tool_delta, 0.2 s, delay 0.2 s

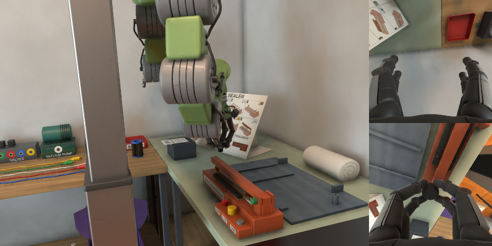R 111 323 1071, 2 100 1, -78 2 -62, 10, tips 19 -13 146, 18 13 145, -18 14 145, -18 -15 146. L -147 144 1643, -2 97 26, -99 2 -15, 126, tips 18 74 147, 18 -74 147, -18 -74 147, -18 74 147. Base. Camera 472, -1 22 98, 100 6 0

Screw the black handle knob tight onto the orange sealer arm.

R476515505498500493490t500508497i500487495m500487495r500513495 L500500500 B500500500
